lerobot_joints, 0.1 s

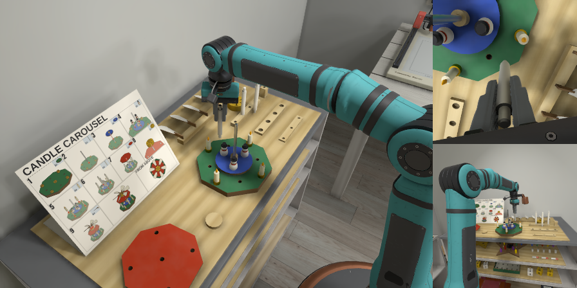R joints 18 8 92 0 81 47, 703 -211 153, 0 -1 -100, 91 42 -1, 14. Base. Camera 323 521 834, 34 -63 -70, -88 -48 0
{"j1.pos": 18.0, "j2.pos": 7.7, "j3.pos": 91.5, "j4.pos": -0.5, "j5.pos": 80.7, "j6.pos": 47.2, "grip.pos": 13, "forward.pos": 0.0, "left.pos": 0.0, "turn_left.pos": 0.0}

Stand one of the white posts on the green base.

{"j1.pos": 11.6, "j2.pos": 4.1, "j3.pos": 96.3, "j4.pos": -0.1, "j5.pos": 79.7, "j6.pos": 53.6, "grip.pos": 0, "forward.pos": 0.0, "left.pos": 0.0, "turn_left.pos": 0.0}
